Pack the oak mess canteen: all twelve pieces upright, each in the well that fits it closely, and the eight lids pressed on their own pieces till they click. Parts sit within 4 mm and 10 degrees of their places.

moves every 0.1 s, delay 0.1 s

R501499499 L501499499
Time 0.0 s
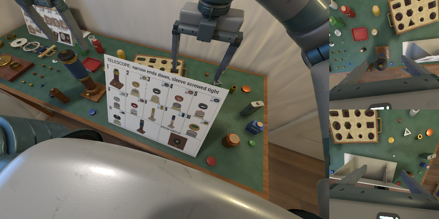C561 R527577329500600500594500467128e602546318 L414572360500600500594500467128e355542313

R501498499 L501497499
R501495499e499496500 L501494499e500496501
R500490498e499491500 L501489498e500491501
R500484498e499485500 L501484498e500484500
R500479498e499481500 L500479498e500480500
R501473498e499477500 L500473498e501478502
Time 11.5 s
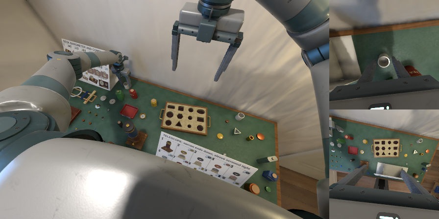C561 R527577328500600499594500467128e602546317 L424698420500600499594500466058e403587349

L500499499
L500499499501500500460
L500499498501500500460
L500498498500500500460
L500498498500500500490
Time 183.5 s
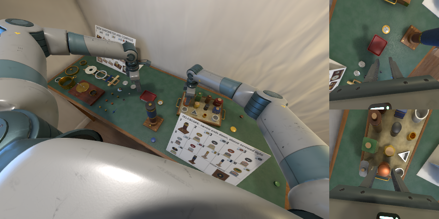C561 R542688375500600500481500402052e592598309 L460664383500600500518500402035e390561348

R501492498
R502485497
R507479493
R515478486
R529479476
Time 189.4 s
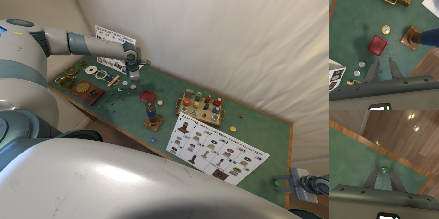C561 R658705248499600501481501402041e663568198 L459664384500600500518500402035e389561349

R499499499500500500460
R499499499500500500460
R499499499500500500466
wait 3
R499491500
R499481500
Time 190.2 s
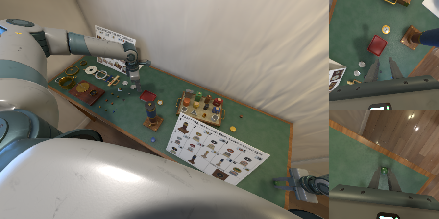C561 R658705248499600501481500402024e663568198 L459664384500600500518500402035e389561349

R498464502
R494450506
R489441514
R482440523
R475444533
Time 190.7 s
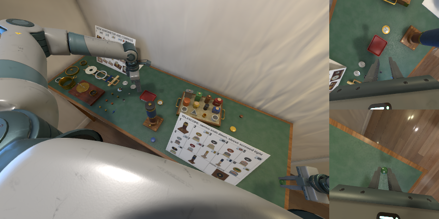C561 R657691250500600501481501402024e663560192 L459664384500600500518500402035e389561350

R470450542
R466458548
R463465552
R461472555
R461476556e506520552
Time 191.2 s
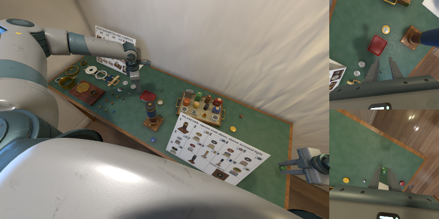C561 R645671266500600501481500402024e664559196 L459664384500600500518500402035e390561350

R460480558
R459483558
R458486558
R458489558
R459491559
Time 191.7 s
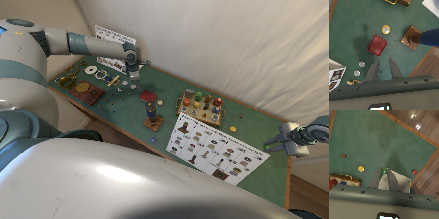C561 R629663290499600500481500402024e666568218 L459664384500600500518500402035e390561349

R459493559
R458494559e483516572
R458496559
R458498559
R458499559
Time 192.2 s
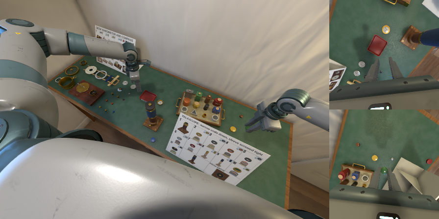C561 R612661315499600500481500402024e660576246 L459664383500600500518500402035e389561349

R459500559
R459501559
R459502559
R459503559
R458504559
